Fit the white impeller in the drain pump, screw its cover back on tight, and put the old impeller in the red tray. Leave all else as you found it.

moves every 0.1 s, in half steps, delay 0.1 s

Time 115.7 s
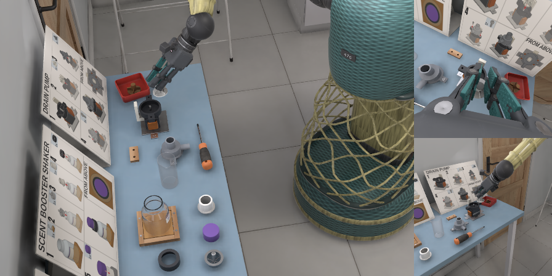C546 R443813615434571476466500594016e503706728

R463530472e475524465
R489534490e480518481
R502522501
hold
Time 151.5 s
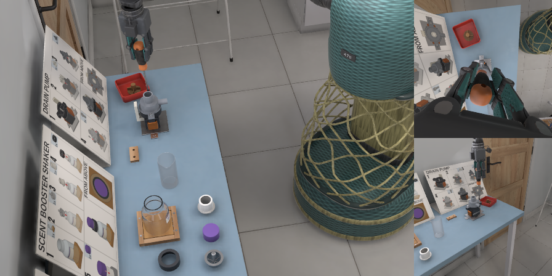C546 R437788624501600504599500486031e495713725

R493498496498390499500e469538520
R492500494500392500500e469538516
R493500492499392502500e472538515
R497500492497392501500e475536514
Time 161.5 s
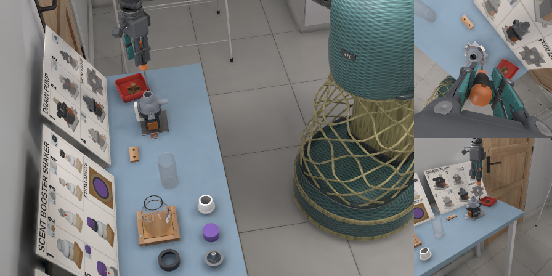C546 R435789620498600497432501574031e479735734

R504502497500462500500
R504502497500480500500
R503502499
hold
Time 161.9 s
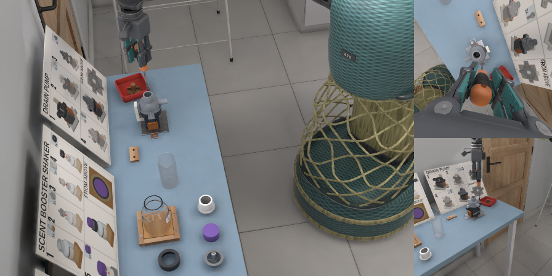C546 R436790619498600496416501554031e478738734

hold
R501502498
R501508498500498500500
R500510500
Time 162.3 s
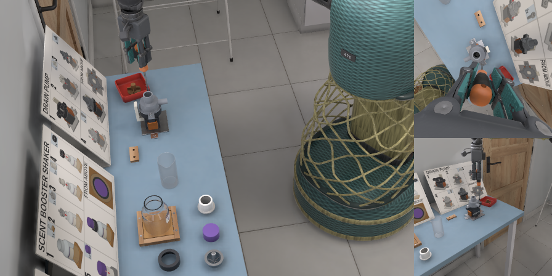C546 R436790619498600496416501554031e478738735

R500508500500504500500
R500504500500528500500
R499504502500556500500
R497504505500580500500e511480496
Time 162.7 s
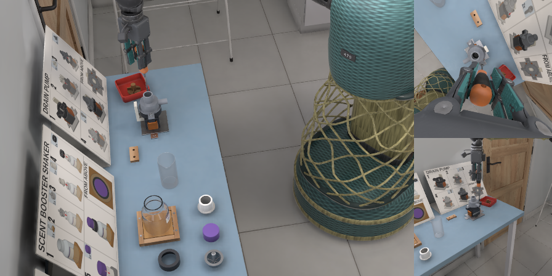C546 R435792620498600497425500566031e478738734

R496504507500596500500
R496504507501604498500e515474492
R498504508503604499500e515474488
R501504507503604499500e519470489
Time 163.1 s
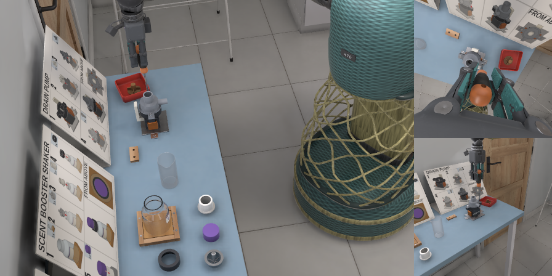C546 R434792621496600499487501599031e481732734

R504504509501606498500
R504504509501606498500
R505504507501606498500e522466482
R508504506503608499500e522468482
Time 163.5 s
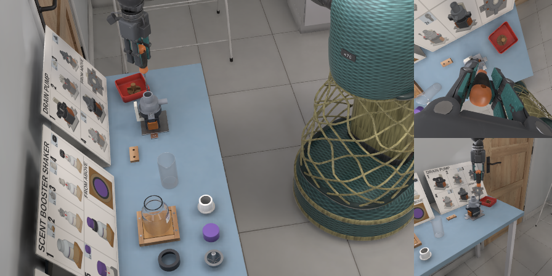C546 R435792623496600501563501578031e486725732

R511504505503608499500e526466480
R510504503504608497500e528464476
R511504501502610496500e531462471
R511504501502610496500e533460470
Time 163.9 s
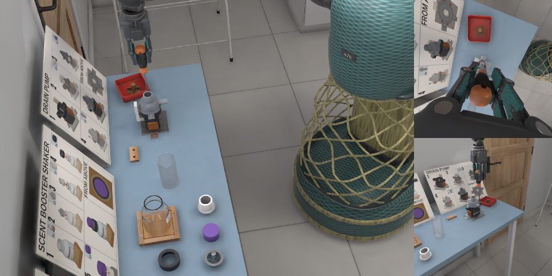C546 R437792624499600503600501507031e492717728

R512504499504610497500e535462466
R512504495504612497500e538462461
R511504492503614499500e541460458
R509504491503614499500e543460455
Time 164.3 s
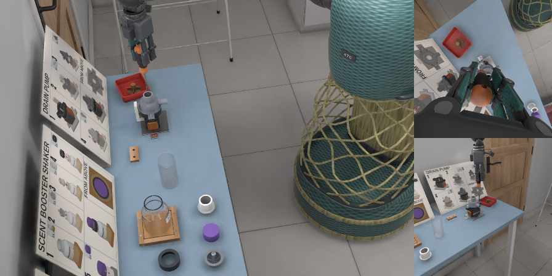C546 R439792624502600502571500429031e500709722

R505504491501614498500e544462448
R503504490501614498500e548464446
R501504489503614499500e549468439
R499504488504614500500e550470433
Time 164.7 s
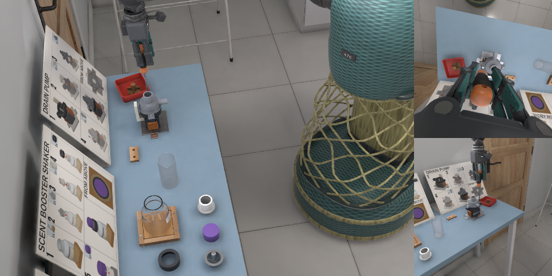C546 R440792622504600498491499400031e510700712

R496504489503614499500
R496504491503614499500
R495504493504614497500e554484420
R492504494504614497500e552490419
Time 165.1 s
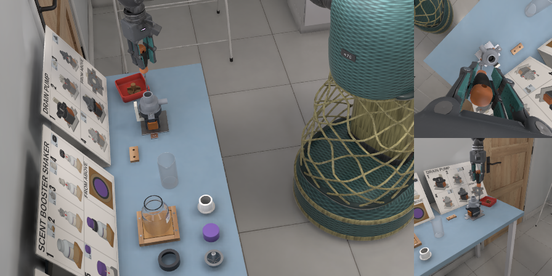C546 R439792620502600495418499443031e521694698

R492504498504612497500e551494418
R491502500503612499500e549498417
R494502499503602499500e546504422
R494502499502586501500
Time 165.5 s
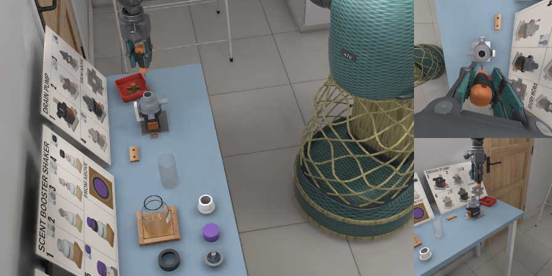C546 R437792619500600495403501524031e532692681

R495502502502568501500
R497502501502550501500
R500502500502530501500
R500502500503514499500
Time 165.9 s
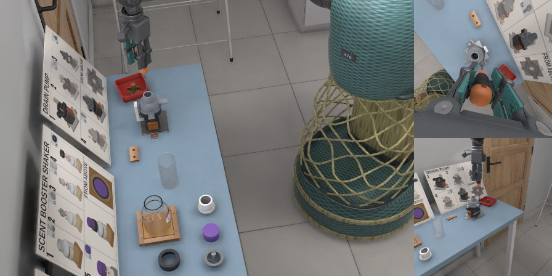C546 R436792620498600496424501565031e539694669

R500502500503504499500
hold
R502502501
hold
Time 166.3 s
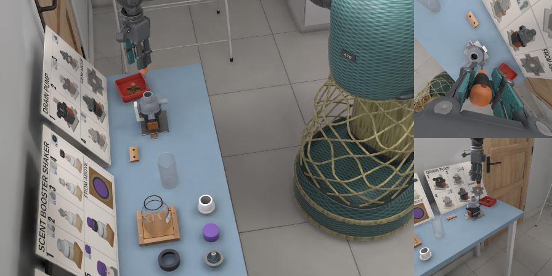C546 R435792619497600496427501568031e539694667

R502500501
R501494498
R501486498500494500500
R504484497500474500500e492492525
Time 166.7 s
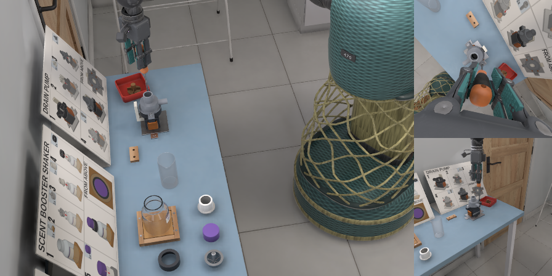C546 R436791619497600496425500567031e540694667

R505486498500450500500e480488544
R508492497500422500500e467488562
R511498496498400499500
R512500499498390499500
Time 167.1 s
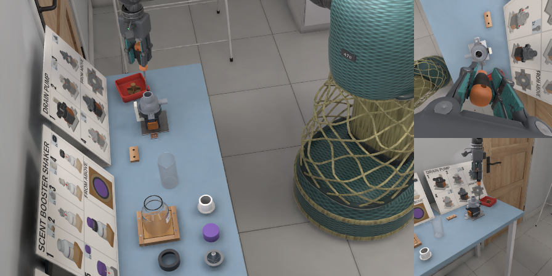C546 R437790619499600496404500527031e536692676

R511498501498390499500
R512498504498390499500e447510578
R511498505498390499500e445516578
R507500508498390499500e446520571
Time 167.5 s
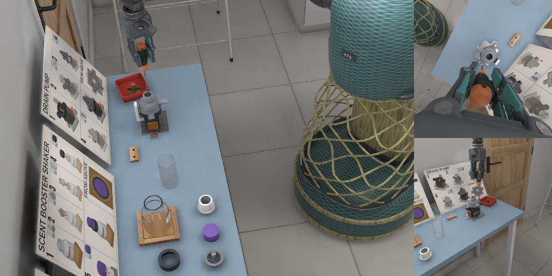C546 R439789619502600496416500446031e525692692

R507500508500392500500e447522565
R505500507500392500500e447526561
R502500510500390500500e450530555
R499500511498390499500e451534553
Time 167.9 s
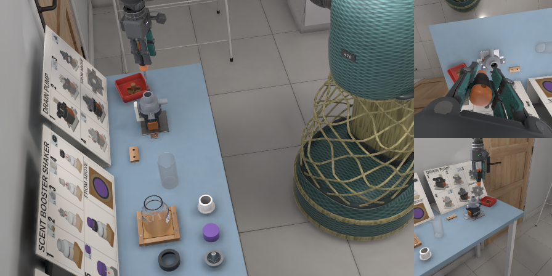C546 R440789621504600499484500401031e514697707

R499500511498392499500e453536548
R497498510500390500500e455538544
R495500506500390500500e456538538
R493500505500390500500e460538536
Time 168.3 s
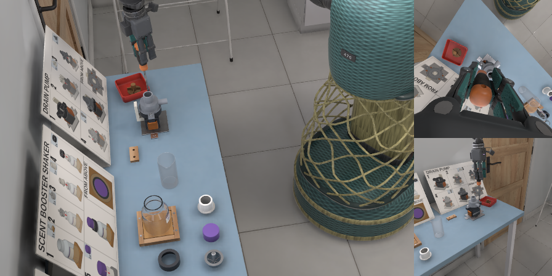C546 R439789624504600503563500422031e504705718

R491500504498390499500e460540534
R492500503498390499500e464540531
R491498500499390502500
R490500497499390502500e468540524
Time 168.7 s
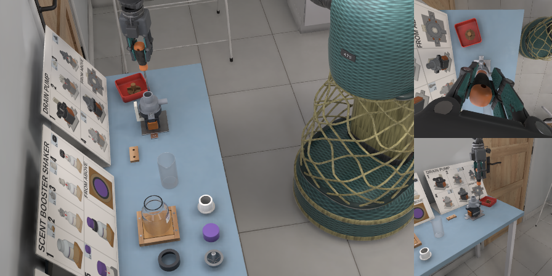C546 R437789625501600504600500495031e495713726

R492498494498390499500e467542521
R492500494498390499500e470540519
R493500492497390501500e473536518
R496498491499392502500e474536516
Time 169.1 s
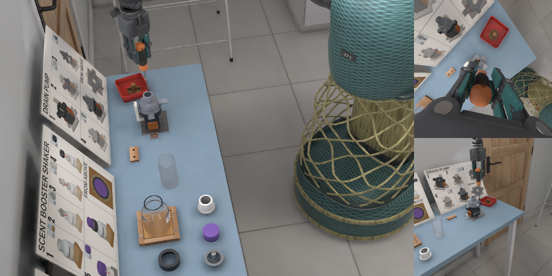C546 R435789624497600503570500571031e488722730

R498498490499396502500e476534512
R500500491498396499500e478534512
R501500489498396499500e480532508
R503498490500396500500e480532508
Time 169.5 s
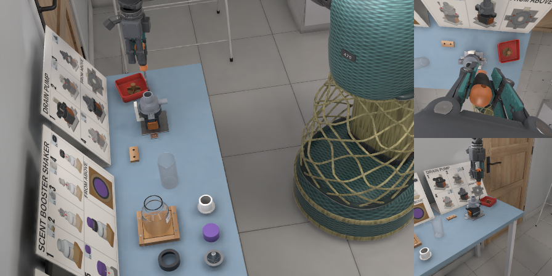C546 R434789622496600499498500600031e483730733

R507498490500396500500e481532506
R506500492498406499500e484528505
R505502494498422499500e487522504
R504500496499444502500e491516504
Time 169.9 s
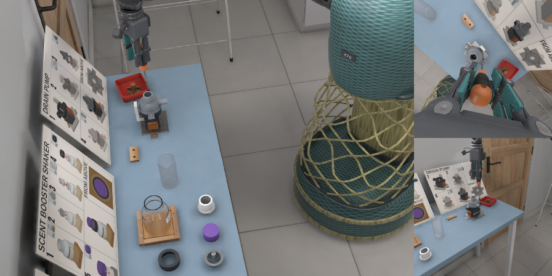C546 R435789620498600497431501572031e479736734

R506502496500464500500
R505502498500482500500
R503502499
hold
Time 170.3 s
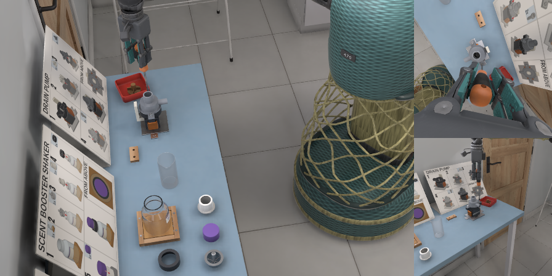C546 R436790619498600496416500554031e478739735

hold
R500502500
R500506500
R500510500
R500508500500504500500
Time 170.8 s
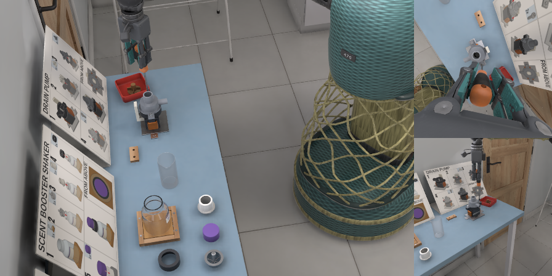C546 R436791619498600496416500554031e477739735

R499506502500528500500
R496506503500556500500
R496504504501582498500e510480494
R496504504503598499500
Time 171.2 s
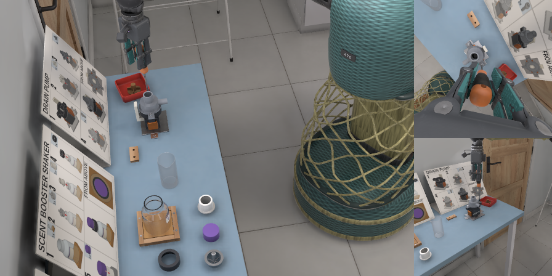C546 R435792620497600496429501571031e478738735

R497504505503604499500e516472490
R500504509503606499500
R502504510500606500500
R503504508501606498500e519470489
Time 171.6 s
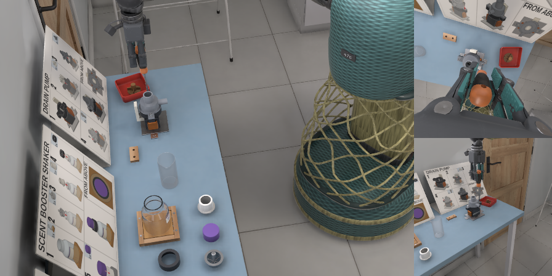C546 R434792621496600499498500600031e482731733

R504504506503604499500
R506504505503604499500e522470484
R508504506503606499500e522470487
R509504505501608498500e524466483
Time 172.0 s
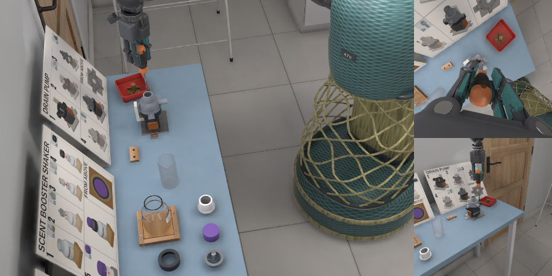C546 R435792623497600503577501563031e488723730

R510504503501608498500e529462479
R511504501503610499500e531462473
R512504499503608499500e532462472
R510504498503600499500e531464471
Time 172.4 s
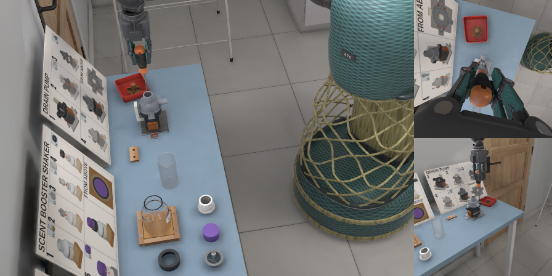C546 R437792624499600503600501496031e493716727

R511504496504590497500
R508504497502570496500
R504504496501552498500
R504504497501532498500
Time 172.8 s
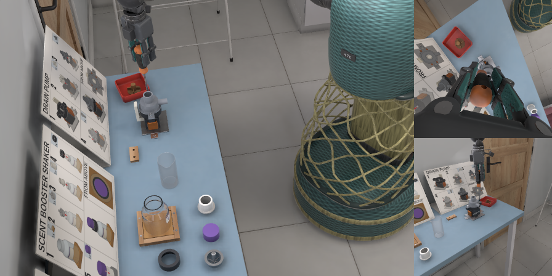C546 R439792624502600503576500435031e499709721

R501504498501516498500
hold
hold
R503504499498532499500e506494496
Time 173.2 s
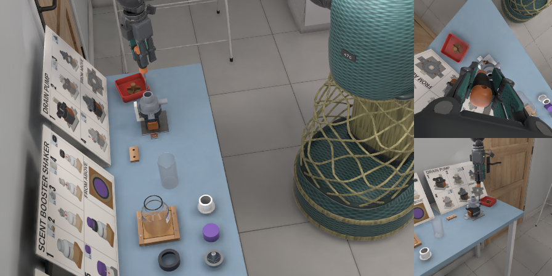C546 R439792623503600503565500424031e501707720

R505504498497562501500
R504504496499572502500
R504504493500574500500e529476470
R502502492501566498500e526480471
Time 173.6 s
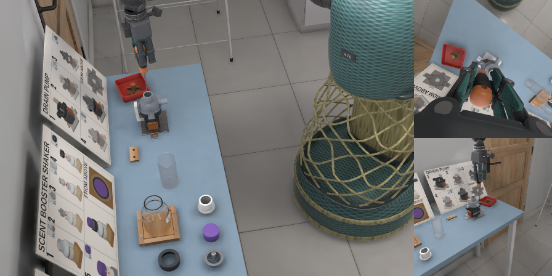C546 R440792623503600500533499406031e505703717

R501502494501554498500e523484473
R502502496500534500500
hold
hold
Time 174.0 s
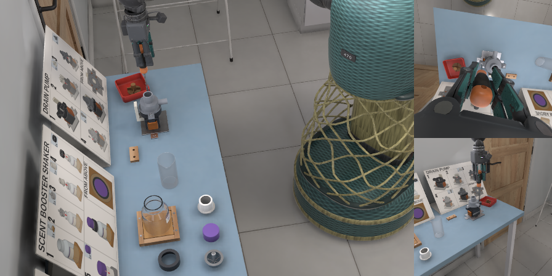C546 R440792622502600498496499400031e510700713

hold
R501502498500494500500
R502500501500486500500
R502492501500486500500
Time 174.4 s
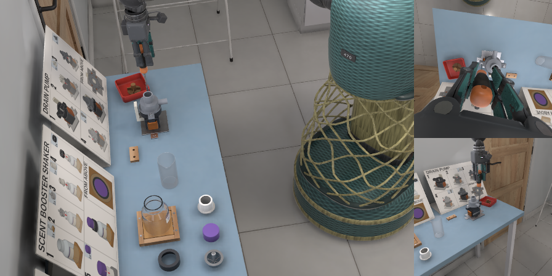C546 R440792622502600498497498400031e510700713

R502484501500490500500
R501476498500478500500
R501470498500456500500
R499464497500434500500e476518530
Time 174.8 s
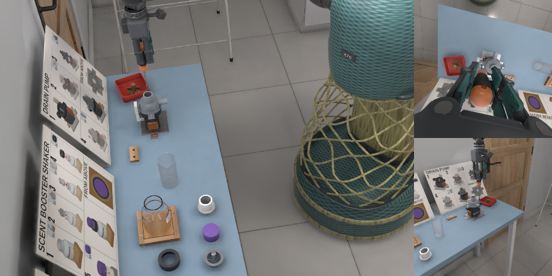C546 R440790622503600499510498400031e509700714

R496456498500420500500e469524534
R496452496498414499500e470526528
R496454491498412499500e473526518
R497470483500410500500e471528503
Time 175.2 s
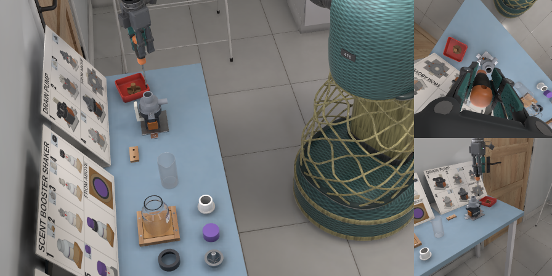C546 R439780622503600500562498422031e503705721

R497486471499410502500e468530493
R497496462499410502500e469532482
R498498459500410500500e470532476
R499500457500410500500e472532472
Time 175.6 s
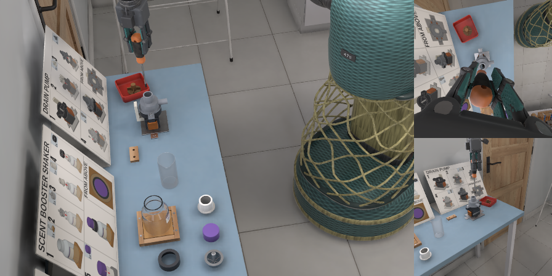C546 R438776616502600502598498479031e497712719

R498502456498410499500e474530471
R498504456498410499500e474530471
R498508459499410502500e474532476
R498524468499410502500
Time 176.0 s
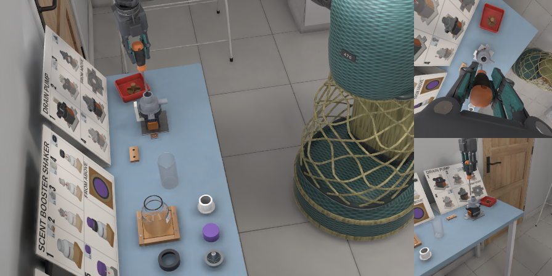C546 R438777606501600503584498554031e489720711

R498536477498410499500
R500540482498414499500
R500540482498422499500e476536499
R504530484500438500500e480530499
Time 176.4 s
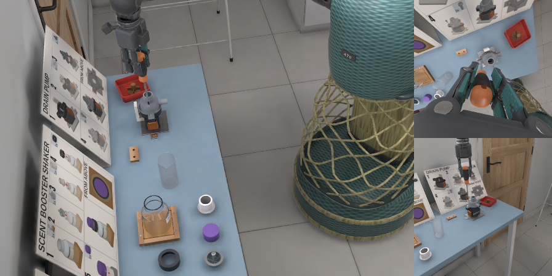C546 R437783601499600503540498592031e485726710

R503522490500456500500
R502512496498478499500
R503506499
hold
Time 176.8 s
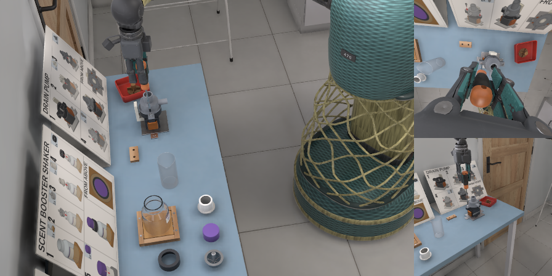C546 R437789599498600502506498600031e482731710

R501498498
hold
hold
R501504498501498503500
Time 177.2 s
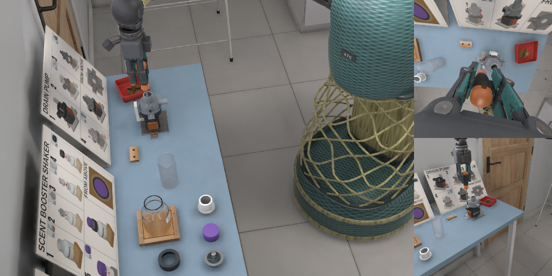C546 R437789598498600502506498600031e482731710

R504508497
R504510497
R502510501500504500500
R500506504500526500500
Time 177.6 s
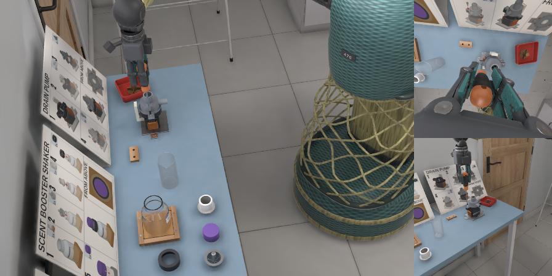C546 R437791598497600502505498600031e482731709

R502504505500554500500
R504506506500580500500e513482497
R505506507502598501500
R505506507501604498500e521474495
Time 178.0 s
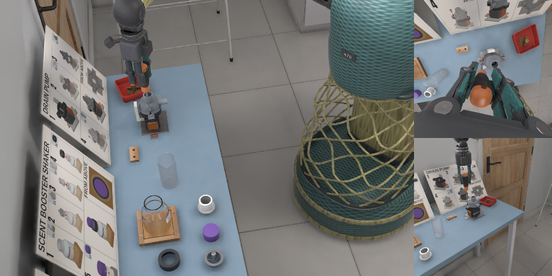C546 R438791599498600502541499591031e484728709

R507506508503606499500e522472493
R510504507503608499500e525468490
R512504504503610499500e530466486
R513504500503610499500e531466482
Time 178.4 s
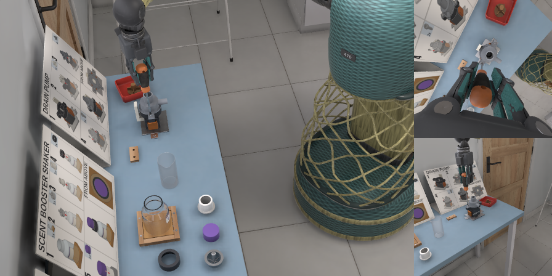C546 R439791601501600502594499533031e489721708

R513504500503610499500e533464479
R513504497501610498500e537464476
R512504495502610496500e540464471
R512504490502612496500e542464465
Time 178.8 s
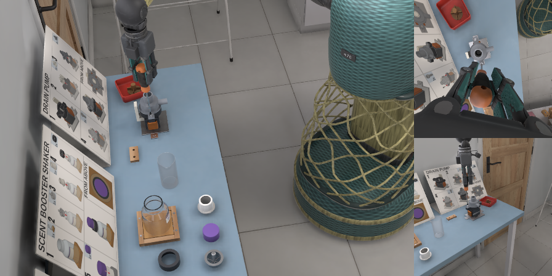C546 R442792601502600501588499452031e496713705

R510504489503612499500e544466462
R508504488501610498500e546468458
R506504488501610498500e548470455
R502502487501610498500e549474448
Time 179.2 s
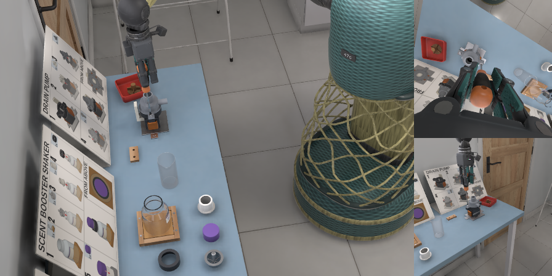C546 R443792599502600498512498401031e509703694

R500502487501610498500e550476445
R497504487501610498500e552480441
R496504489502610501500e554484438
R494502490502610501500
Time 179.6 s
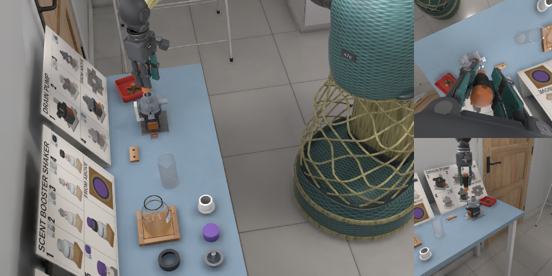C546 R443792597501600496442498419031e517700685

R490502493503610499500
R489502495503610499500
R492502498502610501500e550502431
R493502501502602501500e545504438
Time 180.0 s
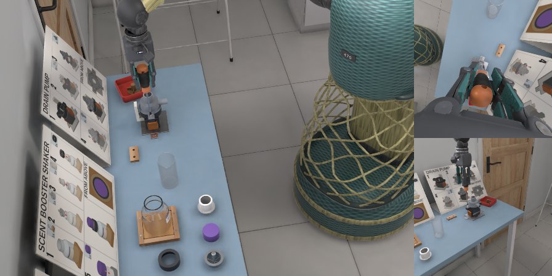C546 R441792595499600497400499500031e531698667

R493502501502590501500
R495502502502572501500
R497502501502552501500
R499502502502534501500
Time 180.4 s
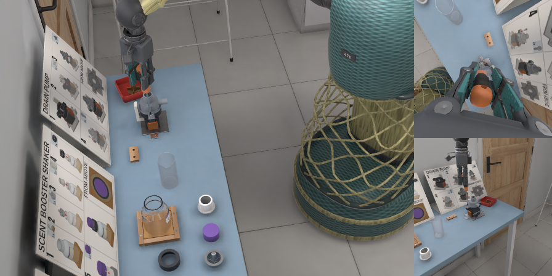C546 R439792595497600498419499558031e538700657

R500502500503518499500
hold
hold
hold
